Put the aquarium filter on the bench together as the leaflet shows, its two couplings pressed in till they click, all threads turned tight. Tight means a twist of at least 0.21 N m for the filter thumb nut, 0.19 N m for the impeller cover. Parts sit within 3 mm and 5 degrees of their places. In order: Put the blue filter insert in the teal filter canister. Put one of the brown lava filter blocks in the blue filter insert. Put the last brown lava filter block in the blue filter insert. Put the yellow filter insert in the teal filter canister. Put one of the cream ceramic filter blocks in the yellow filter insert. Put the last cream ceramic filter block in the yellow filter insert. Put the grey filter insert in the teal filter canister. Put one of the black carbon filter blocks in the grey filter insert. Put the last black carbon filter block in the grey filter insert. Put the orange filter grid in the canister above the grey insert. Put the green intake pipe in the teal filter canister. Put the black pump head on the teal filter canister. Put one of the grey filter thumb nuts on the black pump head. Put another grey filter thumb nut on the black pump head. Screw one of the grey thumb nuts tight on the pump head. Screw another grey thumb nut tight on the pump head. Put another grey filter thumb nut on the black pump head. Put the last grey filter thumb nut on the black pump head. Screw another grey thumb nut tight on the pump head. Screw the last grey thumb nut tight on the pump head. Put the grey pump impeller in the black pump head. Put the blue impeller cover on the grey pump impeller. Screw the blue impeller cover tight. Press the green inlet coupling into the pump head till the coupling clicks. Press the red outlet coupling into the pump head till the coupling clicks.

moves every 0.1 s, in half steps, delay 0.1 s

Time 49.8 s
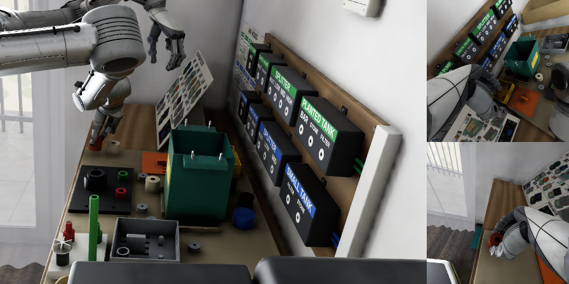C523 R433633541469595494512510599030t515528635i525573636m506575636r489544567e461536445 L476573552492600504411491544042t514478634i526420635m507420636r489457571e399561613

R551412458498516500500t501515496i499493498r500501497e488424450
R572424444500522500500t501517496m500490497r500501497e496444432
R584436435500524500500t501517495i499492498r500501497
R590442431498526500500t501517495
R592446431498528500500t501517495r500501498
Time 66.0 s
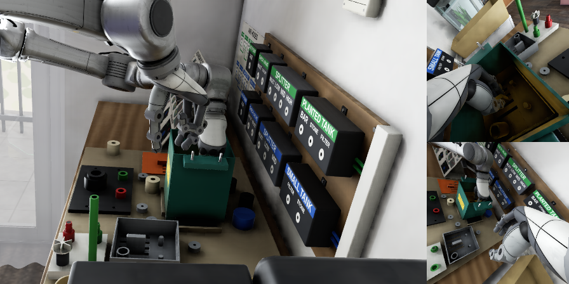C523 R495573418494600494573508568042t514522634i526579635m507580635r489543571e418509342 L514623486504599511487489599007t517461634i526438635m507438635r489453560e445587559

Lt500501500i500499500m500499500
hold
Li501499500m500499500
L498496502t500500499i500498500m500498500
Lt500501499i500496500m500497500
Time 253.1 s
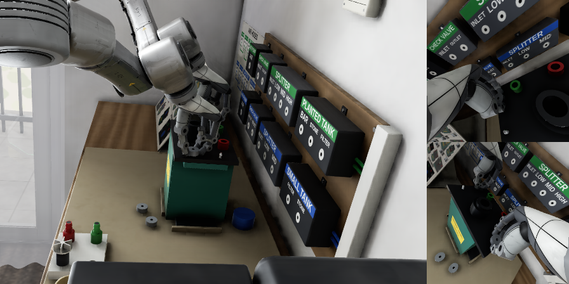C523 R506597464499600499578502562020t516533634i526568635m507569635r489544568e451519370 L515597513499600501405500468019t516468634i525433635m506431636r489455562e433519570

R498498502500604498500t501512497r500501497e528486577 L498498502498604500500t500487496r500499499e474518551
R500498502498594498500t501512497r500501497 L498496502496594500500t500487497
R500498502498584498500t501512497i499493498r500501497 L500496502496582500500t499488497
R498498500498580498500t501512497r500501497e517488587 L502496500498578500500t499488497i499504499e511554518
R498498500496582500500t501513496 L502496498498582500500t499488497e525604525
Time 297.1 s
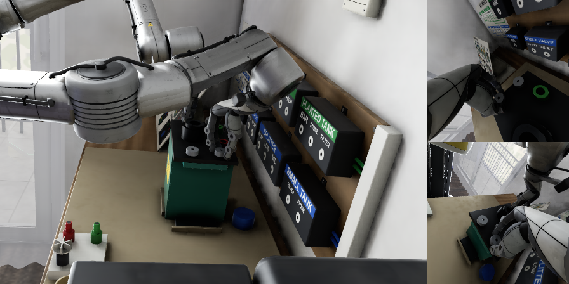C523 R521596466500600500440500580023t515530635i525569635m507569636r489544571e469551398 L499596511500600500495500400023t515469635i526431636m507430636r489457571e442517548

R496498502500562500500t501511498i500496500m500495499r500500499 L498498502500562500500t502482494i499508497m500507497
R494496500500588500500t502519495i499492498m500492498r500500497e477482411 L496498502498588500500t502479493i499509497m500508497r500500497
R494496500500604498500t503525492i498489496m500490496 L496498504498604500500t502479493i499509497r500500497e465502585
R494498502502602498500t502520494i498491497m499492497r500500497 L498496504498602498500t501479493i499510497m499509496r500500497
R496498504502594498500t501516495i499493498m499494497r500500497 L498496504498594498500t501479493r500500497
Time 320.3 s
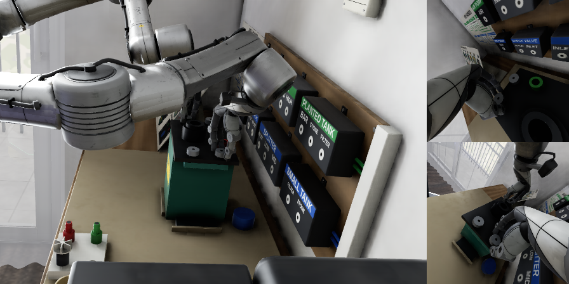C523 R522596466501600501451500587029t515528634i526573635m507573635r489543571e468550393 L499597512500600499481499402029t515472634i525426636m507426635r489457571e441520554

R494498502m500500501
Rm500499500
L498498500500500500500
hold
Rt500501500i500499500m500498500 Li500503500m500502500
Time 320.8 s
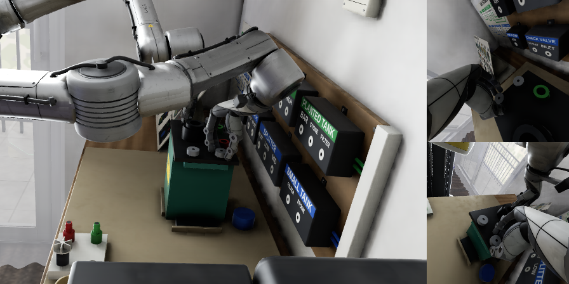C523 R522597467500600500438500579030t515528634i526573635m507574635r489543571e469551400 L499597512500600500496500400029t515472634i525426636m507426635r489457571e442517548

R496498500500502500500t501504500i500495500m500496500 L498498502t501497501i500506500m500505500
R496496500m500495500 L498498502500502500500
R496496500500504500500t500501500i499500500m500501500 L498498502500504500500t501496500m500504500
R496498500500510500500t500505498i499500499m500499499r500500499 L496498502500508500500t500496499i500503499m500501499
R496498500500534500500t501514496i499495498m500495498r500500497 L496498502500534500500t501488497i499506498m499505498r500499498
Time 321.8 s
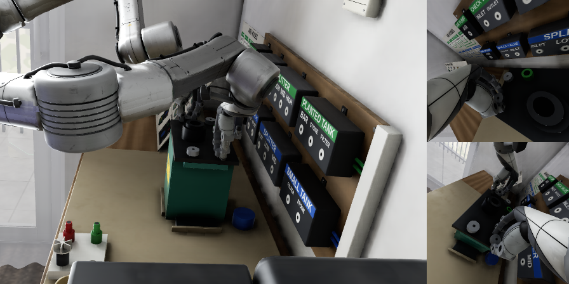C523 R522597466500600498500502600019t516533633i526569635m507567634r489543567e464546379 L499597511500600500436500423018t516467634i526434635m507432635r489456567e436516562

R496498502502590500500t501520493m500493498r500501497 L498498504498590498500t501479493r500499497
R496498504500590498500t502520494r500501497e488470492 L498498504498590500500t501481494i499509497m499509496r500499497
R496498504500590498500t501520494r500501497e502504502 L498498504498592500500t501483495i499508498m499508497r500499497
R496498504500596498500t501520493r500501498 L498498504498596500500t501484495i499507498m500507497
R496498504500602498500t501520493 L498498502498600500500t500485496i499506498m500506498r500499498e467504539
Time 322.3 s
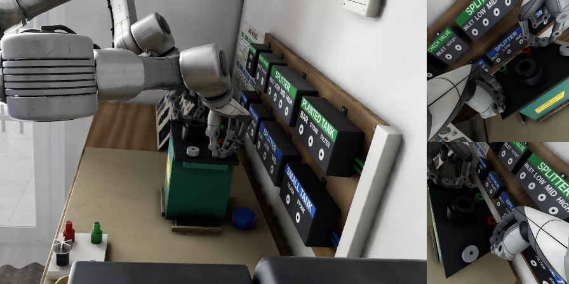C523 R522597466499600499577502564019t516533634i525569635m507567634r489544562e459537373 L499597511499600501400499500018t516468634i526434635m506432635r489455562e425520583

R498498504500592496500t501520493r500502499 L498498504496594500500t500487496e478484513
R498498504498580496500t501520493 L498498504498580500500t500487496r500498499
R498498504498574498500t501520493 L500498502498572498500t500487496e510528508
R500498504498576500500t501520493 L502498500498576500500t500485496i498507498m500507497e527588523
R500498504498582500500t501520494e515486587 L500498502498582500500t501482495i498507498m500508497e539622521
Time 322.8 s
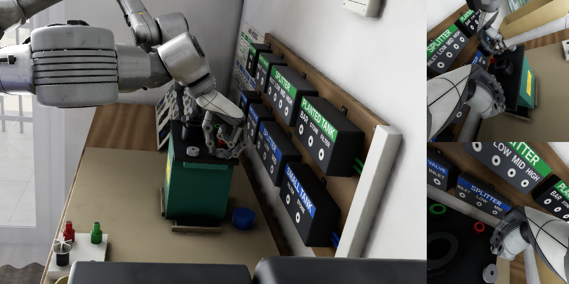C523 R521597466500600501599500487019t516533633i525569635m507567634r489547560e464535385 L499597511500600501432499573019t515469634i526434635m507432635r489453560e420521588

R500498504498590500500t501520494 L500498502498590500500t501481494i499508498
R500498502498600500500t501520493e513496606 L500498502500600502500t501482494
R500500500498604500500t501520493e502476622 L500498500500606502500t500484495i499508497
R500500500496600500500t501520493e488460628 L500498498500600502500t500486496m499508497
R498498502496582500500t501520493e482468612 L498498498500582502500t500487496i498507497m499507497
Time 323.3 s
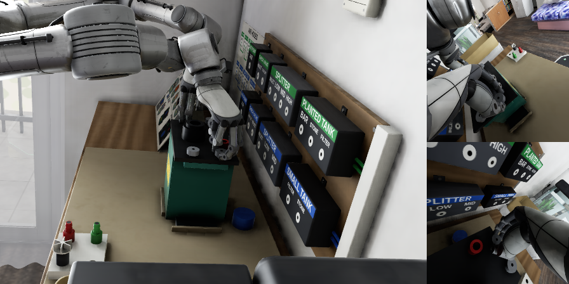C523 R522597466500600501553501415019t516533634i525569635m506566634r489547560e466531410 L499597512501600500513500599019t516468634i526434635m507432635r489453560e433544584

R500496500498546500500t501520493 L500498498500546502500t500486496i498507498
Rt501519494i498488497 Lt500484496i498508498m500509497
Rt501519494 L498498498502502500500t501480494i498510497m500510496
Rt501519494 L498498498t500480494
Rt501519494 Lt500482494i499509497m500509496
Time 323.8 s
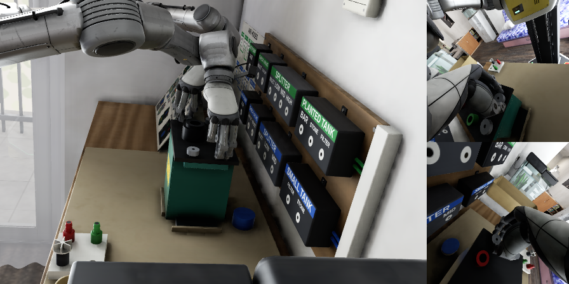C523 R521597467500600500518500402019t516534633i525570635m506567634r489547560e464526424 L499597512500600499550501587019t516468634i525434635m506432635r489453560e440547576

Rt500513496i499492498m500495498e498500512 Lt500489497i499506498m500506498
R500498500t500503499i500498499m500499499 Lt500497500i500501500m500501500
R500498500500498498500t500499500i500501500m500501500e496494514 L500498498500498500500t500501500i500499500m500499500
R500498500500496500500e494490512 L500498498500496500500
R500496498500486500500i500501500m500501500e496488504 L498496498500486500500i499499500m500499500
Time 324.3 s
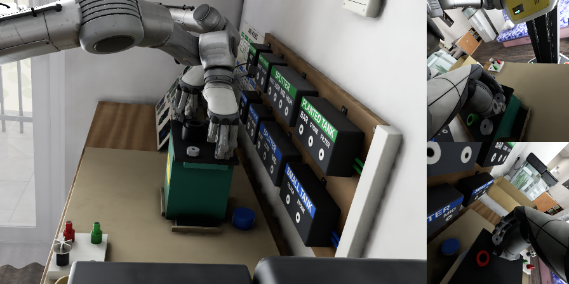C523 R522597467500600500518500402021t516532634i526571635m506568634r489547560e463524425 L499597512500600500549500587021t515469634i526433636m507431635r489453560e440547575

R500494498500458500500t500499500i500501500m500501500 L500494498500458500500t500501500i499499500m500499500
R500494498500428500500t500497500i500503500m500503500 L498494498502430500500t500503500i499496500m500496500
R498494498502406500500i500502500 L496494500500406498500
R496496498502398500500 L498496498500396498500t500501500m500498500e440456560
R496498498502404500500r500499503 L496496498498402498500
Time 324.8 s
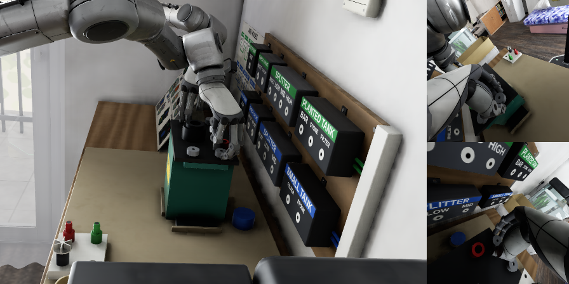C523 R522596467499600499563500423027t515529634i525573635m506572635r489547560e461518413 L499596512500600501501499600028t515472634i525428636m507427635r489453560e431543586

R498500496502410500500m500501500r500498505 L498496498498410498500i501500500r500501501e455434521
R498500496502414500500t500499500r500498506 L498498498498414498500i501499500r500502504
R498498496504416500500r500499505 L496498496498418498500
R498500498504416502500r500499505 L494500496498418498500r500501505e500512506
R498500498502410502500m501501501 L496500498500410498500r500501505
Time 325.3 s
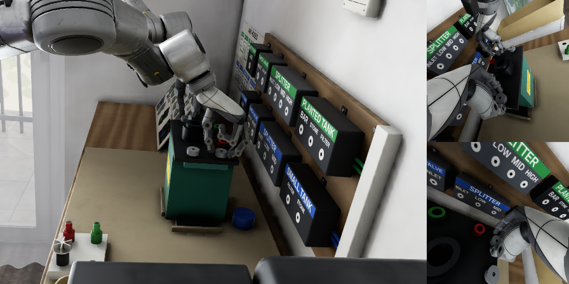C523 R522596467500600499600500498029t515528634i525573635m506573635r489544567e459520389 L499596512499600500425499566029t515472634i526427636m507426635r489455563e421527591

R500500500502402500500r500500502e490518446 L500500500500400498500r500501505
R500498496504404500500r500500501 L500498498500402498500r500501504
R500498494504414500500r500500501 L498498496502412498500
R500496498504420500500e514550486 L498498498504418498500
R500496502502418502500e530600489 L498498500504416500500r500500501
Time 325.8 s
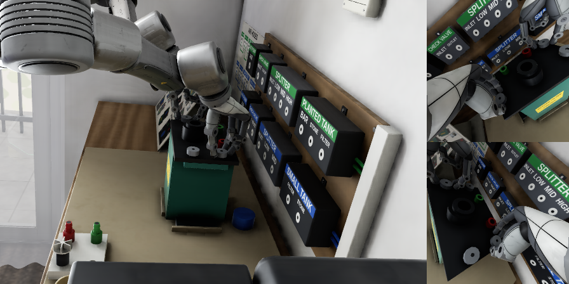C523 R522596467500600498566501575030t515528634i525573635m507574636r489544571e457523377 L499596512499600499401499486029t515472634i526427636m507426635r489456570e428529585

R498498500502412502500e540630503 L498500500502412500500
R498502496500406502500 L500500498502406500500e545482413
R498502498500398504500t500501501 L498498500502396502500
R494502504500394504500m500501500 L496498502504396502500e537478397
R494506506500400504500 L496502502504404502500e524454389
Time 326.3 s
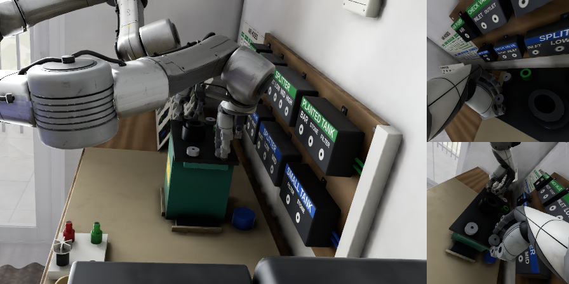C523 R522596466501600500487501599029t515528634i525573635m507572635r489544571e465547382 L499596512500600498448499415029t515472634i526427636m507426635r489456571e439525565

R494506504498428504500m500503501 L496500500504428500500e511456408
R492502502498466502500m500502500 L496496500502466500500
Rt500500499m500501500
Rm500499500
Rm500499500
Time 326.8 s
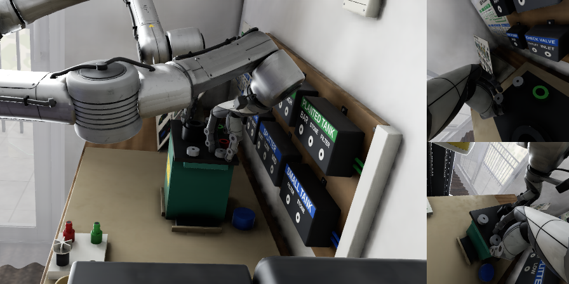C523 R522597467500600501438500578030t515528635i525573635m507575635r489544571e469551399 L499597512500600499497500400029t515472634i526427636m507426635r489456571e442517549

R498498502498502502500t501504500i500497500m500497500 Lt501497500i500504500m500503500
Ri500495500m500495500 L498500502500502500500t501495500i500506500m500505500
R496498500498504500500t500499500i500495500m500495500 L496498502500504500500m500505500
Rt500502500i500500499m500499500 Lt500499500i500501500m500500499
R496498502500520500500t500507498i500499499m500499498r500500499 L496498500500520500500t500493498i499502499m500501499r500500499
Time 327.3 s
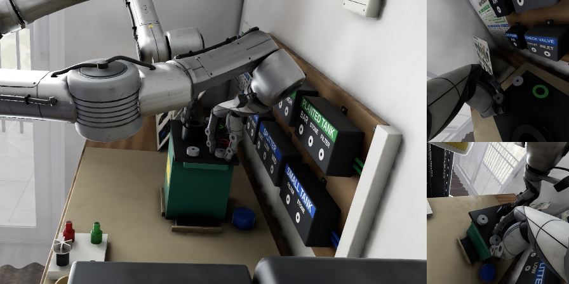C523 R522597467499600499440500580024t515529634i526569635m507569636r489544571e469550399 L499597512500600500495500400022t515470634i526431636m507431635r489456571e442517549

R496498502500552498500t501514497i499495499m500495498r500500497 L498498500500550500500t501488496i499505498m500504498r500500497
R496498500500580498500t501516496i499494499m500494498r500500497 L498498502500578500500t501487496i499506498m500505498e478494551
R496498500500598498500t501515497r500500497 L496498502500598500500t501487496i499507498m500506498r500500497
R496500502502604498500t501514496i499494498r500500497 L496496502500604498500t501487497r500500497
R498502504502600498500t501512496r500500497e470452441 L498498504498600498500t500488497r500500497e461514591
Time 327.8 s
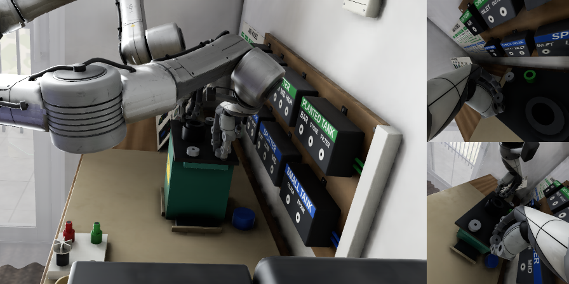C523 R522597466500600498480502598020t516532634i525568635m508568635r489544568e465548382 L499597511499600500453500412020t516468634i525432635m507431634r489456568e437516560

R498500504500596500500t501512496m499493497r500501497 L498498504498596500500t500488497r500500497
R496500502500592500500t501514497i499495499m499495498r500501497 L498498504498592500500t500487496r500499497
R496500502502590498500t501514497r500501497e496496496 L498498504498590500500t500487496r500499497e460522573
R496500502500594496500t501513497r500501497 L498498502498594500500t500487496r500499497
R498500502500600498500t501513497 L498498502498602500500t500487497r500499498
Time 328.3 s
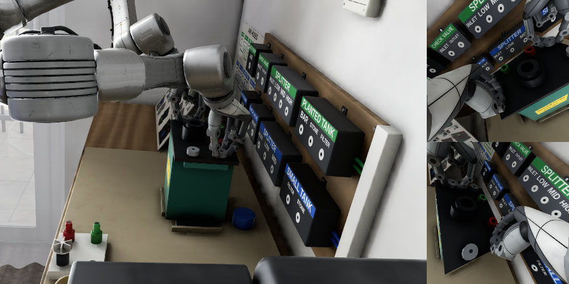C523 R522597466499600499572502570020t515532634i525568635m506568635r489545563e459537372 L499597511499600501400499492019t516468634i525433635m507431634r489455563e426520581

R498500504500598498500t501512496r500501498 L498496504496598500500t500487497i499505499e471492525
R498500504498586498500t501513496r500501499 L498496504496584500500t500488497m500506498r500498499
R498500502498576498500t500513496 L500496502498574500500t500488497i499506498e504508502
R498500502498574498500t500512497m500494498 L502498500498574500500t500488497e519562517
R498500502498580500500t500512497 L500498500498580500500t500488497e535610521
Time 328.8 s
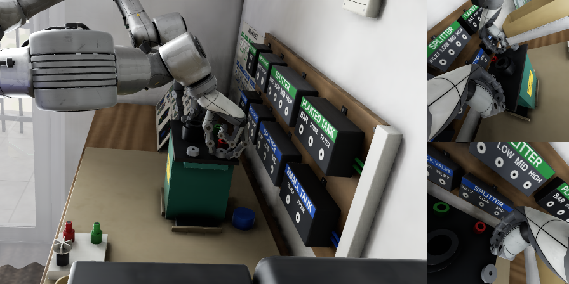C523 R522597466499600500600501492020t516532634i525568635m506568635r489546560e464536384 L499597512500600501428499570019t516467634i525432635m507431635r489453560e420520588

R500498502496586500500t500512496e515488593 L500496502498586500500t500487496e544614505
R500500502496596500500t500512496 L500498502498594502500t500487496
R498500502496604500500t500512496e502476620 L498498500500604502500t500488496
R498500500496602500500t500512497e488452630 L500496498500604502500t499489497
R498498500496594498500t500512497e480458623 L498496498500594502500t499489497
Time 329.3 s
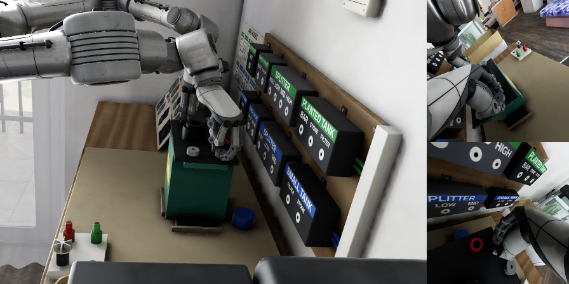C523 R522597467499600500560501420020t516532633i525568635m506568635r489546560e466532408 L499597512501600501505499600019t516467634i525432635m507431635r489453560e432544586

R496496500498562498500t500512497e485478586 L498496498500562502500t499489497
R496496500t499511497 Lt499489497m500507497
Rt499510497m500492496 L498496494502506500500t499489497
Rt499510497 Lt499489497
R496498500500502500500t499509498i499495498m500493497 L498496496t499491498i500506499m500506498
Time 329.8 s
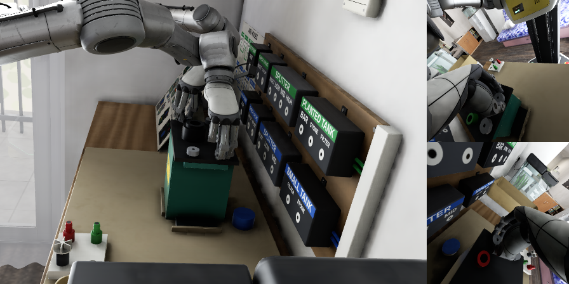C523 R522597467500600499518499402019t516533633i526568635m506569635r489546560e463525424 L499597512500600500549500587019t516467634i525432635m506431635r489453560e440548576

Rt500504499i500498499m500497499 Lt500496499i500502499m500502499
R496496498500498500500t500499500i500501500m500500501e498496514 L498496496500500500500t500500499i500499500m500499500
Rm500501500e493490516 L498496498500498500500t500500499
R498496498500494500500t500499500i499501500 L498496498500494500500t500500499i500499500m500499500
R498494498500470500500i500501500m500501500e496486488 L498494496500470500500t500500501i500499500m500499500
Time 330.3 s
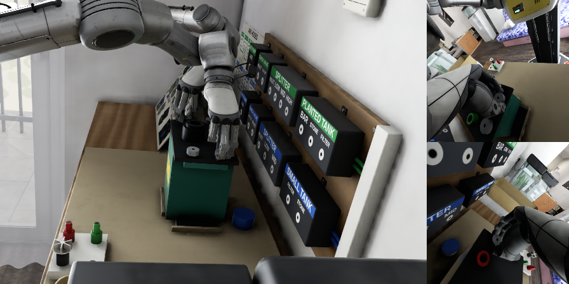C523 R522597467500600499519499402022t515531634i526569635m507571636r489546560e462523426 L499597512500600500549500587022t515469634i526431635m506430635r489453560e440548576

R498494498500440500500t500498500i500502500m500502500 L498494496500440500500t500502501i500497500m500498500
R496494498502414500500m500502500 L496494500502414500500
R496496498502398502500 L496496500500396498500m500499500e440460564
R496498496502398500500t500499500i500502500r500498505 L498496498498396498500r500501503
R498498496502406500500t500499500 L498496498498406498500t500501500r500502504e453440529
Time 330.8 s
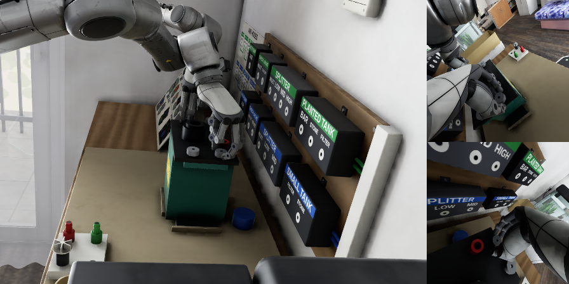C523 R522596467500600499565499424026t515530634i526571635m507573635r489546560e460517411 L499597512499600502499498600027t515470634i526428635m506427635r489453560e429541588

R500500496502412500500r500499506 L498498498500412498500i500499500m500499500r500501506e466432507
R498500496504416500500t500499500r500499506 L498498498498416498500t500501500r500501506
R498498496504416502500r500499505 L496498496498418496500t500501500r500501505e494498506
R498500498502416502500t500499501r500499503 L496500496500416496500r500502504e512530502
R500504500504412500500r500500502 L498504500500412498500
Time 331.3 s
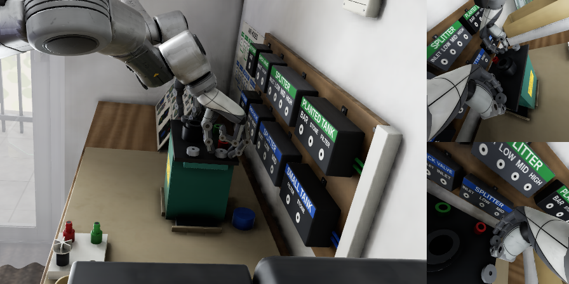C523 R522596467499600498600501508029t515528634i526573635m507573635r489544570e458519387 L499596512499600501419499558029t515472634i526427635m506426635r489455569e421529592

R500504498504432500500 L500504500500430498500
R500498494504468498500 L500500498500466496500
hold
hold
R498498502
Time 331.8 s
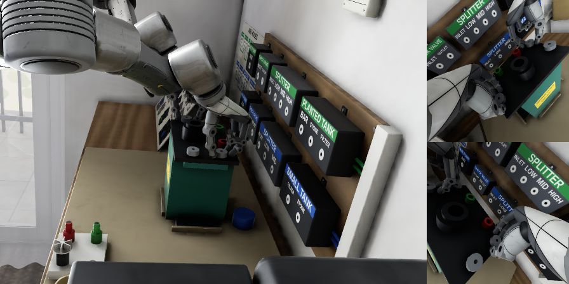C523 R522597467500600499585500553029t515528635i526573635m507573635r489544571e457523378 L499597512500600500401500514029t515472634i526427635m506426635r489457571e424532590

hold
L498498498
L498498496
hold
hold
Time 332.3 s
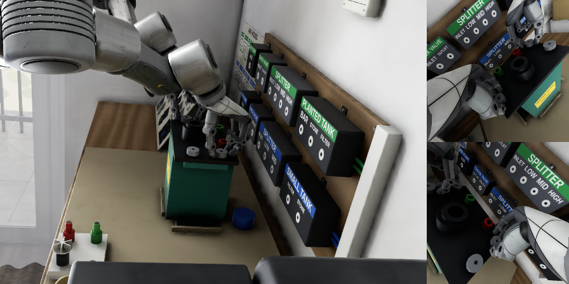C523 R522597467500600500585500553030t515528635i526573635m507573635r489544571e457523378 L499597512500600500401500514029t515472634i526427635m506426635r489457571e424532590

hold
Rt501505500i500497500m500497500 L498498500500500502500t501496500i500503500m500502500
R498498498500502502500t501506500i500496500m500495500 L498496500500502502500t501495500i500505500m500506500
Rt500501500i500496500m500495500 L498496500t501495500
R498498500500508500500i500495500m500495500 L498498500500508500500t500501500i500505500m500504500
R498500500500534498500i500496500m500498500 L498498500500534500500i500505500m500499500
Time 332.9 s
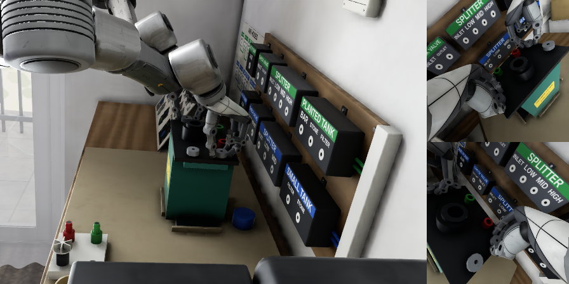C523 R522597467499600500585501552023t515530635i526570635m506569635r489544571e457523378 L499597512500600500401500515022t515469635i526431635m506430635r489457571e424532590

R498500500498560500500t501504499i499500500e511492538 L496498500500560500500t501488497i499504499m500504499r500500499
R496498500498574500500t502516496i499497498m500494497r500500498 L496498502500574500500t503475492i498507497m500510496r500500497
R496498500498578498500t503526492i498490497m500488495r500500497e514486566 L498498504498578500500t504467487i498512495m500514494
R498498500498580498500t503531488i498485494m499485492r500500497 L500498502498580500500t503469488i498514495r500500497
R500498500498582500500t503530489m499485493r500500497 L500498498500580500500t503471489i498516494r500500497
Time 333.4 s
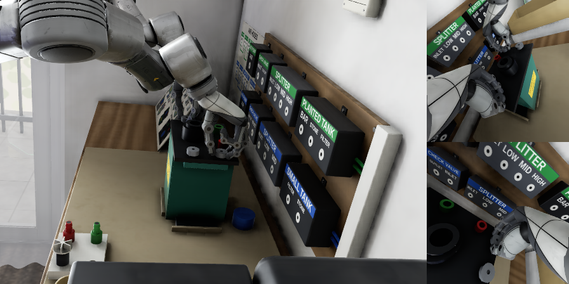C523 R522597467500600500600500501019t516532634i526568635m507568635r489544570e459520388 L499597512499600501423499563018t516466634i525431635m507432635r489457568e421532593

R500498500498582500500t503531488i497485494r500500497e513494588 L496496496500582500500t503472490i497518494r500500497
R498496500498576498500t503531488i496486495r500500497 L494496494498578500500t503472489r500499497
R498496502498548498500t503532488r500501497 L494496494498550500500t503472489r500499497
Rt503532487r500501497 Lt503471489m500509496r500499497
Rt502528490i498489497m500486495r500501497 Lt502472489i498520493
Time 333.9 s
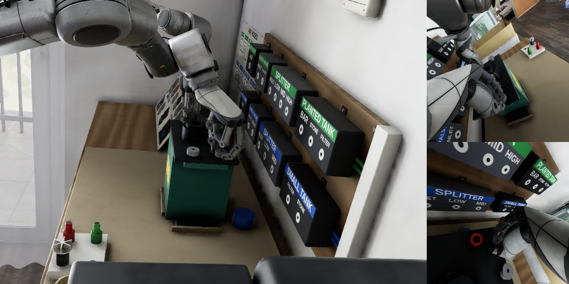C523 R522597467500600500580500440018t516532634i525565634m506567635r489544565e461518405 L499597512500600499477501597017t516466634i525429636m506435634r489456563e427540590

Rt502529489i498488496m500485494r500501497 Lt502472489r500499498
Rt503530488i498487495m499484493 Lt502471489
Rt502527490i498489496m499485494r500501498 Lt502471489r500498499
R496496496t501522493i499492497m499488495r500501499 Lt502472489
Rt501525491i499491496m500487494 Lt502472489
R498496496t502528490i498489496m499485494 Lt502472489
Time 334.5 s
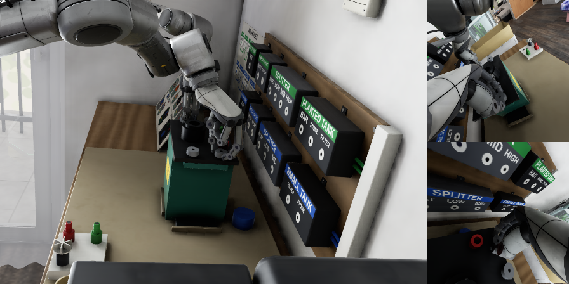C523 R522597467500600499579500439018t516533634i525565635m507568635r489546560e461518406 L499597512500600500478500598017t516466634i525429636m506435634r489453560e427540590

R498496496t501526491i498490497m500486494 Lt502472489
Rt501522493i498492498m500488495 Lt501472489
Rt501525491i498491497m500487495 Lt501472489
R498496496500520500500t501522492i498492497m499488495 Lt501472489
R498496496500556500500t501522492 Lt501472489
R496496498500560500500t501525491i498491497m499487494 Lt501472489
R496496498500532500500t501528489m499485493 Lt501472489
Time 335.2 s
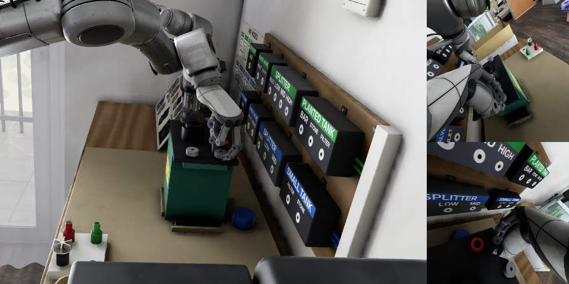C523 R522597466500600500566500425018t516532634i525564634m507568635r489546560e462519411 L499597512500600500478500598017t516466634i524429636m506435634r489453560e427540590

Rt502531488i498491496m499482492e501502520 Lt501472489
R494496496t502530488i499491497 Lt501472489
Rt501530488 Lt500472489
Rt501530489 Lt500472489
Rt500516495i499496498m499490496 Lt500485496i500511497m500504498
